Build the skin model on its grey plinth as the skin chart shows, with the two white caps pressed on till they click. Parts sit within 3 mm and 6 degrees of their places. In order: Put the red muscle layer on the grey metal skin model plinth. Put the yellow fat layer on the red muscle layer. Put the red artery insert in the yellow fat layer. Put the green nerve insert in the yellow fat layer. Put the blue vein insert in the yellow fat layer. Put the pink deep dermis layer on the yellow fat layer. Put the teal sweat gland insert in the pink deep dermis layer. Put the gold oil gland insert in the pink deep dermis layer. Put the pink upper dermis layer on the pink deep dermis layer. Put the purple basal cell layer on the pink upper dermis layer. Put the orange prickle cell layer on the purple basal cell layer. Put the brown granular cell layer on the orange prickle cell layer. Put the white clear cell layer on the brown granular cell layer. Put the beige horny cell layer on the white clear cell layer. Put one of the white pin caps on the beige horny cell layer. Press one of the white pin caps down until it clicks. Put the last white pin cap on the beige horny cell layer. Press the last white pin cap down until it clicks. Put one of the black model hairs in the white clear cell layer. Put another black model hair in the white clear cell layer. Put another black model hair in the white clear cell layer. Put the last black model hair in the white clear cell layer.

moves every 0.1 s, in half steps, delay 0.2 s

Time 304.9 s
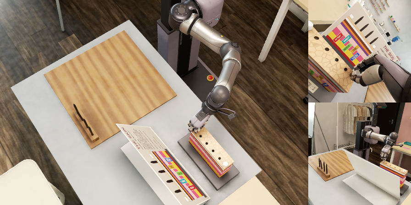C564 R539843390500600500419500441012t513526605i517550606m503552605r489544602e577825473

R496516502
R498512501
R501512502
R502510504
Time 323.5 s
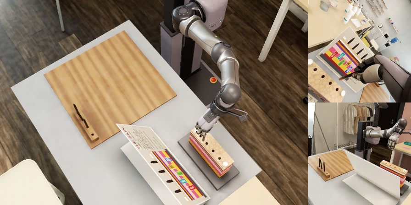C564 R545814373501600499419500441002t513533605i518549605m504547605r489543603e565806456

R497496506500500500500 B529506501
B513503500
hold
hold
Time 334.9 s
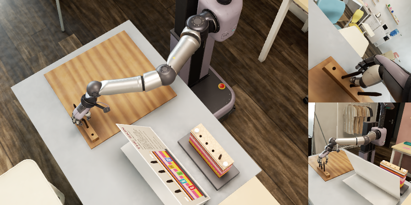C564 R415865410500600500417500444024t512521605i518558605m503558606r489558602e506820442

Rt500507500i500494500m500494500r500495500
Rt500506500i500494500m500494500r500495500
Rt500506500i500494500m500494500r500495500
Rt500506500i500494500m500494500r500495500
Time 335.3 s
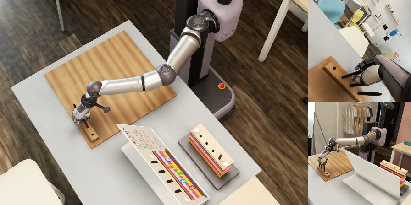C564 R415865410500600500417500443011t513528605i518552606m503552606r489553602e506820442

Ri500495500m500494500r500495500
Rt500504498i500497499m500499499r500492500
Rt501509497i499495498m500499499
Ri499496498
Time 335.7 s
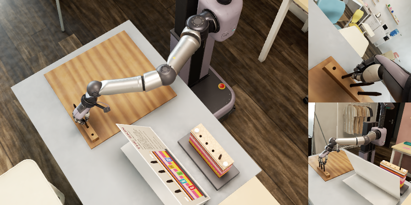C564 R415865410500600500417500444003t512531606i518548606m503545606r489547602e506820442

hold
Rt501507498m501498499
Ri500495498
hold
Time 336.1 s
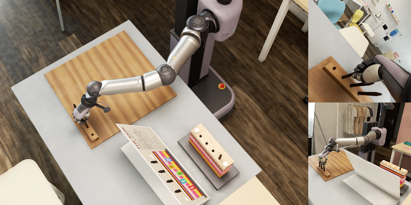C564 R415865410500600500417500444002t512532605i517548606m503546606r489541602e506820442

hold
R503466501
R503432501e495490503
R505394502e498480505
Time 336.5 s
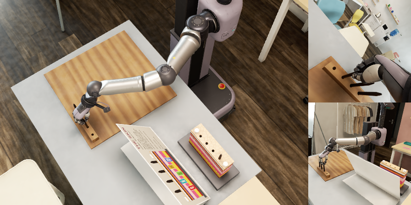C564 R415865410500600500417500444002t513532605i518548606m504546606r489541602e506820442

R510376502e495472507
R522368502e500464504
R532366501t501508497i499494498e508462503
R551372503t501509497e521462493
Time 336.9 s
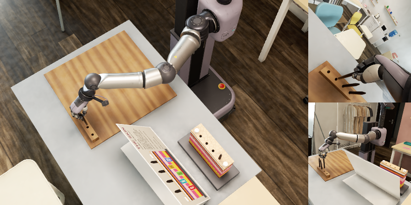C564 R416847410499600500417500444002t513532605i518548606m504546606r489541602e506816442

R570382504e539466484
R592402504m500497498
R612424502
R628450503e605502463
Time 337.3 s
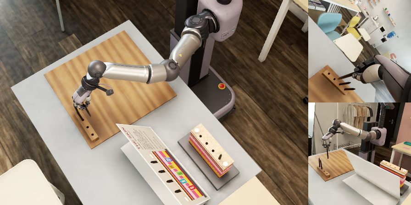C564 R425825411499600500417500444002t513533605i518548606m504546606r489541602e509810441

R637472503e608516466
R639488502e612526473
R640498496502498499500e617530482
R639502490e610534490
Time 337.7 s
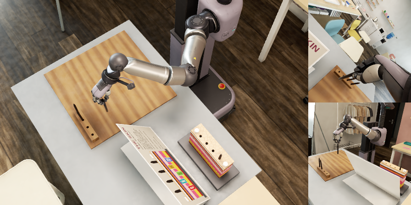C564 R447816411499600500417499444002t513533605i518548606m503546605r489541602e527809435

R639502486
R637502478e614514510
R637500473e617508520
R636500467501498497500e618498531
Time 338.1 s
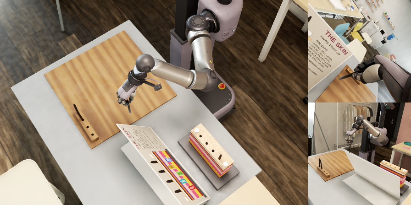C564 R471816408499600500418499443002t513533605i518548606m503546605r489541602e547815432

R633498462
R631500456t501507497m500498499e596498540
R628500451t501506498m500499500e585504541
R626498447t501507498e578494545
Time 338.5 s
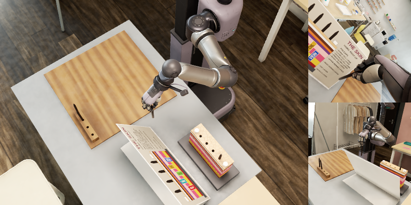C564 R495816402500600500418500442002t513533605i518548606m503546605r489541602e568815437

R624498444t501508497m500498499e565490543
R624498439t501509497e551494537
R622496436500498500500i500493498e534502525
R620498432e519506515
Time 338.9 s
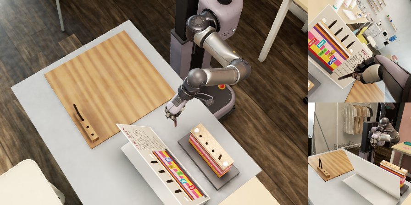C564 R517816392500600500418500442002t513533604i518548606m503546605r489541602e582815444

R617498430e508498507
R615498431e502490504
R608500434e496482502
R582512450e500484504
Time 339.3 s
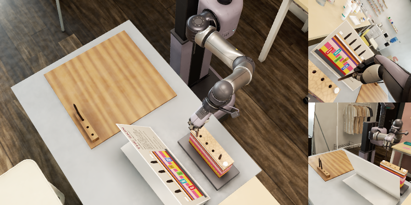C564 R538816379500600501419500442002t513533604i518548606m503546605r489541602e586815447

R553524468e504496507
R527520486e505504506
Re505502504
R503500501497498499500
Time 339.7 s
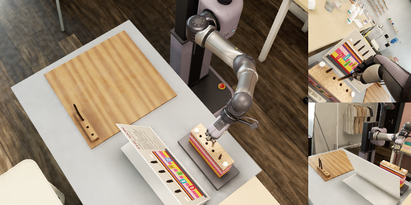C564 R552819370500600501419500442002t513533604i518548606m503546605r489541602e586813448

hold
hold
R500498504500500500500
hold
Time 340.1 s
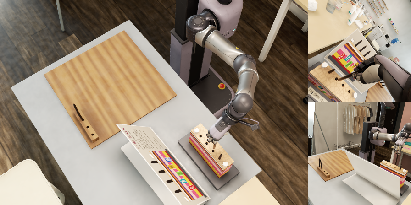C564 R553820369500600500419500441002t513533604i518548606m503546605r489541602e587813448

R502500504
R502508499
R500516496
R499520494
R500518496
R502514499
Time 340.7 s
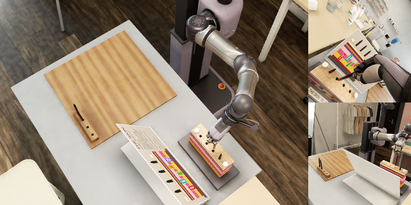C564 R553821369500600500419500441002t513533604i518548606m503546605r489541602e587814448

R501510502
R502510504
R502508504
R502506504
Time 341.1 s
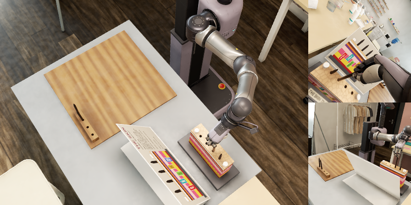C564 R553825368500600500419500441002t513533604i518548606m503546605r489541602e587815448

hold
hold
hold
hold
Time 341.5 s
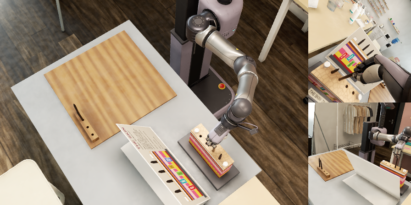C564 R553826368500600500419500441002t513533604i518548606m503546605r489541602e588816448

hold
R498496505
hold
R498496505
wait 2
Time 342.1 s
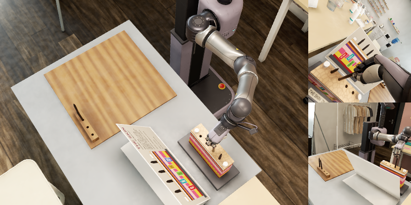C564 R553826368500600500419500441002t513533604i518548606m503546605r489541602e588816448

hold
R505506506t501508498i499493497
R509516509
R509530509e512526510
R505538506e509532504
R502542504
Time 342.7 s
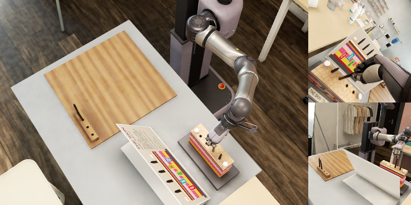C564 R553827369500600500419500441002t512532605i518547605m503546605r489541602e588817449

R501544502
R501544502
R502544504
R502536504
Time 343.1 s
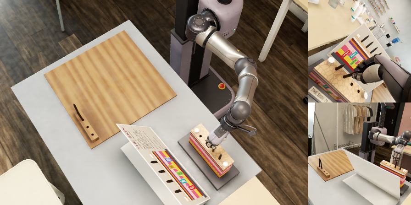C564 R554835369500600500419500441002t512532605i518547605m503546605r489541602e590822450

R502530504
R499516503
hold
hold
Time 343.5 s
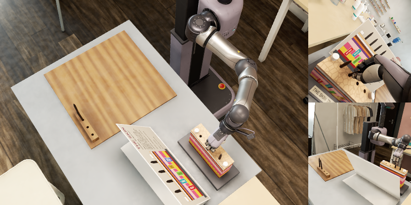C564 R554842369500600500419500441002t512532605i518547605m503546605r489541602e591826452

hold
Rt501506498i499495498m500499500
Rt500502500i500498500
Rt500499500i500501500m500501500r500501500
Rt500498500i500502500m500502500r500503500
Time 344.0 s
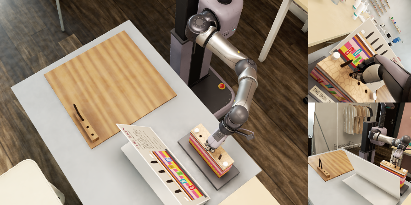C564 R554843369500600500419500441002t512532605i518547605m503546605r489541602e591826452

Rt500497500i500503500m500504500r500504500
Rt500496500i500504500m500505500r500505500
Rt500492500i500507500m500507500r500509500
Ri500505500r500507499
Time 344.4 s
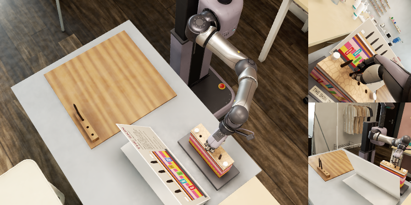C564 R554843369500600500419500441007t512530605i518550606m503548605r489544602e591826452

Rt501496500r500508500
hold
hold
Rr500502500
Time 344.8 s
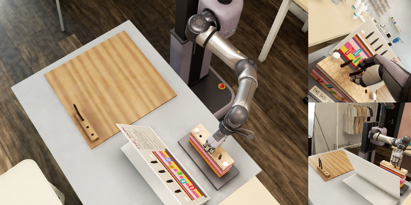C564 R554843369500600500419500441019t512523605i518556606m503555605r489551602e591826452

hold
hold
R496470509e498490496
R485446519t500498500i500502500m500502500r500502500e497482495
R456450546e507488505
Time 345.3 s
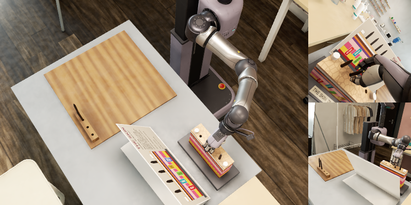C564 R554843369500600500419500441020t513523605i518556606m503555605r489556602e591826452

R429474571e515504515
R409498589e521512523
R403506594e517516520
R400510593e506510508
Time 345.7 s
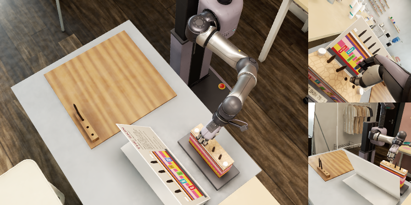C564 R545836377500600500419500441024t513521605i518558606m503557605r489558602e592825453

R399510591501502502500e501506502
R394510587e490502489
R392512583e480496479
R388510579e470490468
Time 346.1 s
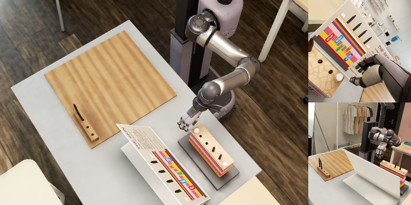C564 R527838393500600499419500441024t513521605i518558606m503557605r489558602e594826455

R387512573e455486458
R381510567500502500500e444482450
R379512561e432480443
R376510556e417478440
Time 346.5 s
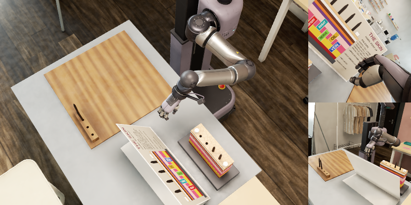C564 R507840407500600500419500442024t513521605i518558606m503557605r489558602e590825450

R375512550e407480443
R373508542e398476447
R373510537e388476455
R370512532e378480462
